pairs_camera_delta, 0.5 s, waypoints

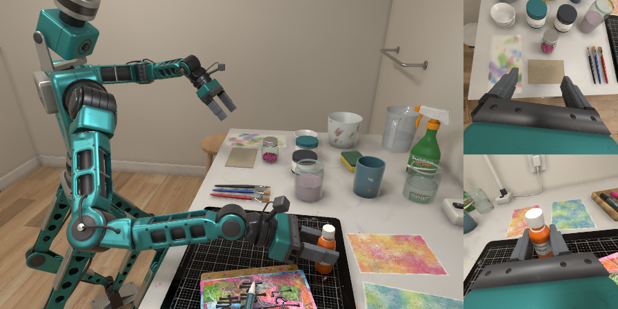R 201 194 645, 96 27 2, -11 45 -88, 36. L -16 -155 1134, 63 76 13, -35 43 -83, 86. Camera 532, -3 -89 -45

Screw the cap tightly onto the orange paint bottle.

R: position x=-2 y=-13 z=-1 rotation rx=+0.0 ry=-0.9 rz=-0.4 grip=-8 | L: position x=+0 y=+0 z=-2 rotation rx=-1.2 ry=-2.8 rz=+0.1 grip=-40
